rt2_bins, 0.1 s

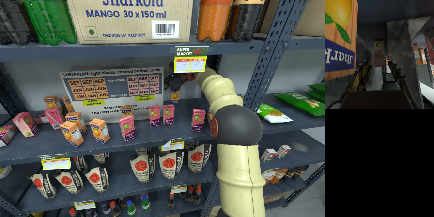R 721 133 94, 11 90 -42, -99 13 1, 58. Base. Head -10 32. Camera 66 175 400, 83 -15 -53, -17 -98 0

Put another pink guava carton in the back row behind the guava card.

0 128 130 127 128 128 128 144 128 128 128 128 128
